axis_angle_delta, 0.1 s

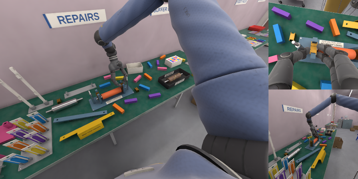R 715 -154 849, -48 -9 -87, -24 97 3, 16, tips 0 -19 176, 15 20 178, -15 18 178. Base. Camera 133 -33 1370, 66 -26 -71, -36 -93 0

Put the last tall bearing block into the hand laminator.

position: 0.0 0.0 0.0; gripper: 0.1; thumb: 0.0 0.7 -0.2; index: 0.0 -0.6 -0.2; middle: 0.0 -0.7 -0.3
base: 0.0 0.0 0.0
